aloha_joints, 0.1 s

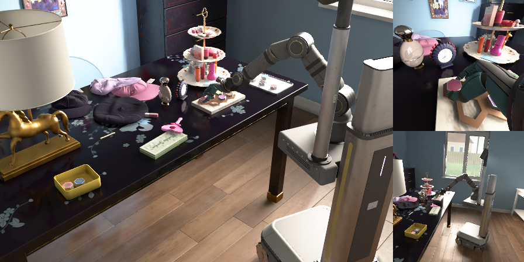R joints -30 38 5 98 22 -11 35, 539 358 37, 12 67 -73, 98 -19 -1, 20, tips 14 16 105, 13 59 105, 6 38 52. Torso joints 409. Base. Camera -1158 1153 988, 78 -35 -52, -41 -91 0
[-0.531, 0.657, 0.088, 1.717, 0.380, -0.185, 0.619, 0.25, 0.014, 0.016, 0.105, 0.013, 0.059, 0.105, 0.006, 0.038, 0.052, 0.409, 0.000, 0.000, 0.000]

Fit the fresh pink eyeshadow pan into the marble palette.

[-0.532, 0.659, 0.086, 1.716, 0.382, -0.183, 0.619, 0.32, 0.014, 0.011, 0.105, 0.013, 0.066, 0.105, 0.006, 0.037, 0.056, 0.409, 0.000, 0.000, 0.000]
